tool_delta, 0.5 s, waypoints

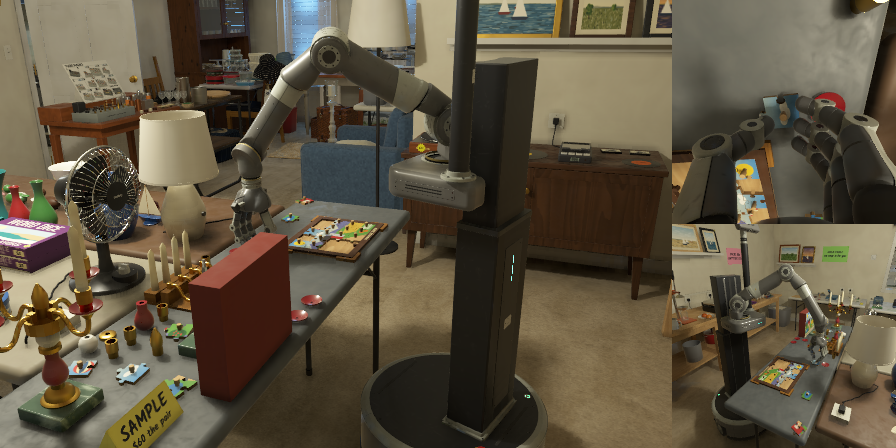R -262 665 1705, 1 100 0, -87 0 49, 23, tips 0 -25 175, 30 22 178, 0 22 178, -30 22 178. Base. Camera 722, -1 34 94, 100 2 0

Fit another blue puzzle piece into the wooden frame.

R499500502499500500501t500500500i500500500m500500500r500500500
